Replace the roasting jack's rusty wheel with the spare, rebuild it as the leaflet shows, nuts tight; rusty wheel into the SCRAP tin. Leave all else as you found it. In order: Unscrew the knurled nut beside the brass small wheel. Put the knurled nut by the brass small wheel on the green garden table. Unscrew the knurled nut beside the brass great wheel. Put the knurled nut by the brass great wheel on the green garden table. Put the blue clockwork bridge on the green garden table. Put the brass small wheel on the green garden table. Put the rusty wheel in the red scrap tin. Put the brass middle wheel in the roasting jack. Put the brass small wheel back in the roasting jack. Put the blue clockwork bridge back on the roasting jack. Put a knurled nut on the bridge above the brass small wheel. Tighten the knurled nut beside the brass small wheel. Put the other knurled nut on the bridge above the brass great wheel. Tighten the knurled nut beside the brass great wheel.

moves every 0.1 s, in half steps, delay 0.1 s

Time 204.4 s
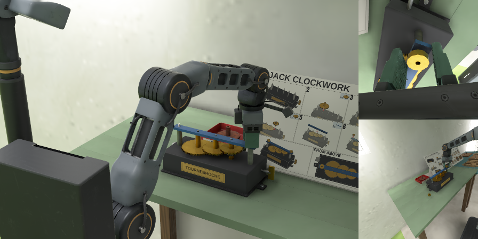C524 R546689632500600500509500400038e490623572

R500502500498390500500
R500502500498390500500
R500502500500390500500
R500500500500390500500
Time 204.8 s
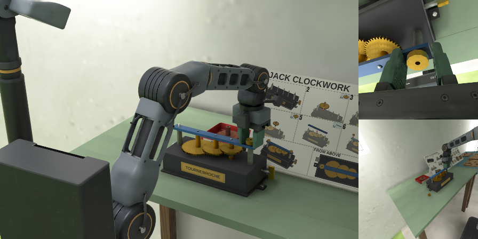C524 R546689632500600500580500440038e490623572

R500502500500390500500
R500502500500388498500
R500502500500388498500
R500502500498390500500
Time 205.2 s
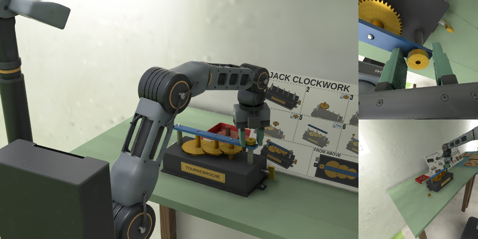C524 R546689632500600500598500519038e490623572

R500502500498390500500
R500502500500390498500
R500502500500390498500
R500502500500390500500
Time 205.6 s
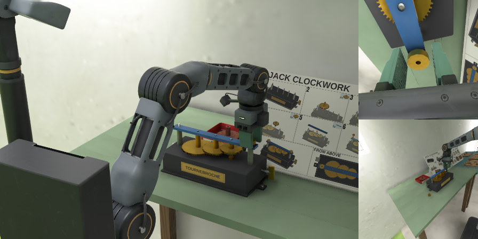C524 R546689632500600500552500585038e490623572

R500502500498390500500
R500502500498392500462
R500502500500402500500
R500502500500418500500
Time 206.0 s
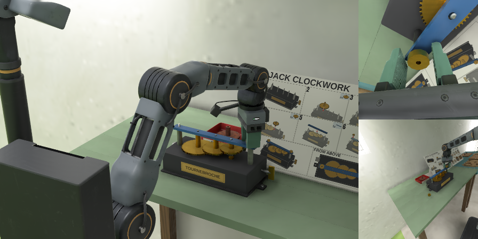C524 R546689632500600499473501596038e490623572

R500500498500452498500
R500502500
R502502499500498500500
hold
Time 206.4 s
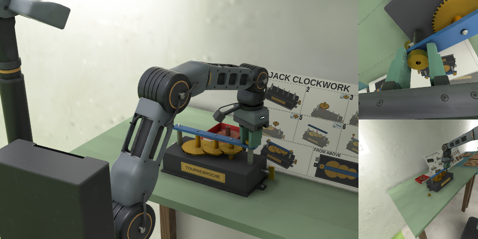C524 R546689632500600500446500584026e489623572

hold
hold
R500502500500544500500
R500502500500588500500
R500502500501602502500
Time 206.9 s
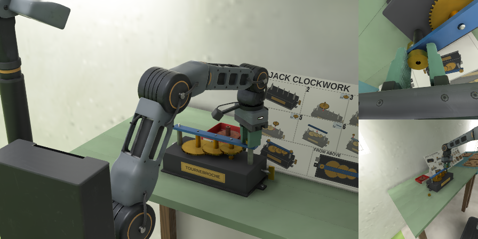C524 R546689632500600500466500594026e489623572

R500502500501602502500
R500502498502602500500
R500502498502602500500
R500502498502602500500
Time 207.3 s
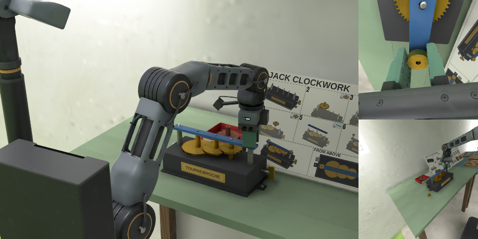C524 R546689632500600499541500591026e490623572

R500502498502602500500
R500502498502602500500
R500502498502602500500
R500502498502602500500
